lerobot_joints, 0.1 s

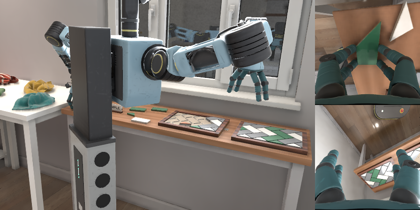R joints -10 106 29 126 114 -95 -48, 352 -311 275, 0 0 -100, 0 100 0, 112, tips 19 -66 131, 19 66 131, -19 66 131, -19 -66 131. L joints 67 138 -116 99 -75 47 -22, 28 631 15, 0 0 -100, 89 45 0, 40, tips 19 27 131, 19 -29 131, -19 -28 131, -19 28 131. Torso joints 687. Base. Camera -434 -961 506, 52 81 -28, 85 -53 3
{"right_j1.pos": -10.2, "right_j2.pos": 106.4, "right_j3.pos": 28.7, "right_j4.pos": 125.6, "right_j5.pos": 113.7, "right_j6.pos": -94.7, "right_j7.pos": -47.8, "right_grip.pos": 100, "right_thumb_x.pos": 18.6, "right_thumb_y.pos": -65.9, "right_thumb_z.pos": 131.1, "right_index_x.pos": 18.6, "right_index_y.pos": 65.7, "right_index_z.pos": 131.2, "right_middle_x.pos": -18.6, "right_middle_y.pos": 65.7, "right_middle_z.pos": 131.2, "right_ring_x.pos": -18.6, "right_ring_y.pos": -65.8, "right_ring_z.pos": 131.2, "left_j1.pos": 67.1, "left_j2.pos": 137.5, "left_j3.pos": -115.7, "left_j4.pos": 98.9, "left_j5.pos": -75.5, "left_j6.pos": 47.5, "left_j7.pos": -21.7, "left_grip.pos": 35, "left_thumb_x.pos": 18.5, "left_thumb_y.pos": 27.2, "left_thumb_z.pos": 130.8, "left_index_x.pos": 18.6, "left_index_y.pos": -28.7, "left_index_z.pos": 130.8, "left_middle_x.pos": -18.6, "left_middle_y.pos": -28.4, "left_middle_z.pos": 130.9, "left_ring_x.pos": -18.6, "left_ring_y.pos": 27.6, "left_ring_z.pos": 130.9, "t1.pos": 686.5, "forward.pos": 0.0, "left.pos": 0.0, "turn_left.pos": 0.0}

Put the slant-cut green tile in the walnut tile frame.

{"right_j1.pos": -10.2, "right_j2.pos": 106.4, "right_j3.pos": 28.7, "right_j4.pos": 125.6, "right_j5.pos": 113.7, "right_j6.pos": -94.7, "right_j7.pos": -47.8, "right_grip.pos": 100, "right_thumb_x.pos": 18.6, "right_thumb_y.pos": -65.8, "right_thumb_z.pos": 131.2, "right_index_x.pos": 18.6, "right_index_y.pos": 65.7, "right_index_z.pos": 131.2, "right_middle_x.pos": -18.6, "right_middle_y.pos": 65.7, "right_middle_z.pos": 131.2, "right_ring_x.pos": -18.6, "right_ring_y.pos": -65.7, "right_ring_z.pos": 131.2, "left_j1.pos": 66.9, "left_j2.pos": 137.7, "left_j3.pos": -115.4, "left_j4.pos": 99.0, "left_j5.pos": -75.4, "left_j6.pos": 47.7, "left_j7.pos": -21.7, "left_grip.pos": 22, "left_thumb_x.pos": 18.5, "left_thumb_y.pos": 18.5, "left_thumb_z.pos": 128.7, "left_index_x.pos": 18.6, "left_index_y.pos": -14.7, "left_index_z.pos": 127.8, "left_middle_x.pos": -18.6, "left_middle_y.pos": -15.5, "left_middle_z.pos": 127.9, "left_ring_x.pos": -18.6, "left_ring_y.pos": 15.1, "left_ring_z.pos": 128.0, "t1.pos": 686.5, "forward.pos": 0.0, "left.pos": -0.1, "turn_left.pos": 0.0}
